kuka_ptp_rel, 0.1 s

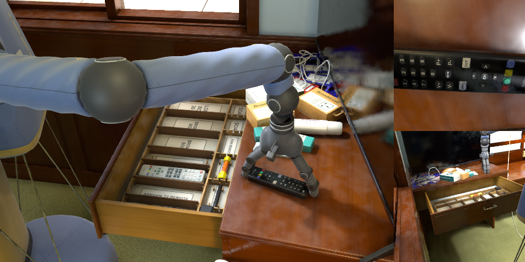R joints 111 44 -123 89 -72 15 -11, 846 -395 865, 1 1 -100, -80 59 -1, 152, tips 0 -95 174, 15 97 174, -15 96 175. Torso joints 595. Base. Camera 589 -1397 1823, 4 79 -61, 99 -9 -7

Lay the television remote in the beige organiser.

PTP_REL {A1 0.14, A2 0.03, A3 0.04, A4 0.05, A5 -0.14, A6 0.07, A7 -0.02}
SET_middle({middle_x 0.0, middle_y -1.1, middle_z 0.6})
